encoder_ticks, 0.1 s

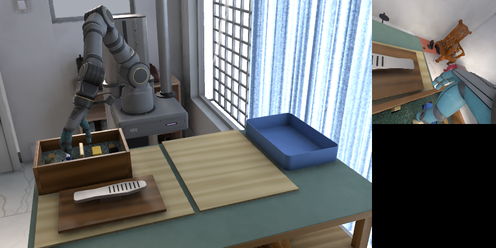R joints 75 26 56 104 -59 43 66, 470 -255 148, -4 5 -100, 58 -81 -6, 60, tips 12 3 105, 18 76 106, 3 76 105. Torso joints 509. Base. Camera 1516 -239 659, -87 27 -41, 31 95 -3
2900,2348,2687,3230,1376,2540,2795,60,12,3,105,18,76,106,3,76,105,509,0,0,2048

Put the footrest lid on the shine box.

2883,2403,2711,3194,1361,2501,2675,60,13,2,105,18,75,105,3,76,105,509,0,0,2048
